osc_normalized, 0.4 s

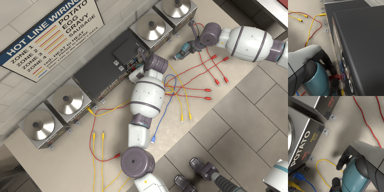R 710 -392 86, 21 87 -45, 5 -47 -88, 12, tips 24 35 133, 26 81 135, 9 54 93. L 834 -214 38, 40 -31 -86, 1 -94 34, 2, tips 23 -44 132, 27 -76 135, 9 -56 78. Base. Camera 539 7 1260, 13 -12 -98, -73 -68 -2

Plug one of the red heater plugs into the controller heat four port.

[0.000, 0.000, 0.000, 0.000, 0.000, 0.000, 0.79, 0.000, 0.000, 0.000, 0.000, 0.000, 0.000, 0.000, 0.000, 0.000, 0.000, 0.000, 0.000, 0.000, 0.000, 0.000, 0.73, -0.002, 0.061, 0.007, -0.013, -0.062, 0.001, 0.000, 0.012, 0.057, 0.000, 0.000, 0.000]
